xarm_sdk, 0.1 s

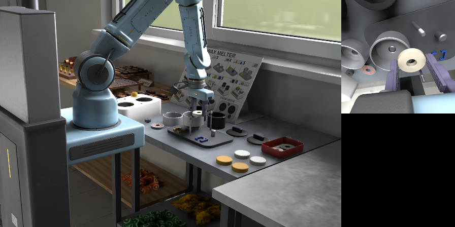R 464 -39 94, 0 0 -100, -2 -100 0, 46. Base. Camera -598 -1191 556, 61 74 -29, 78 -63 2
arm.set_servo_cartesian([464.0, -39.4, 94.4, -179.8, -0.1, -1.4])
arm.set_gripper_position(545)
base.move(0.0, 0.0, 0.0)

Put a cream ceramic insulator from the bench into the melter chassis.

arm.set_servo_cartesian([463.2, -88.3, 90.4, -179.8, -0.1, 8.6])
arm.set_gripper_position(432)
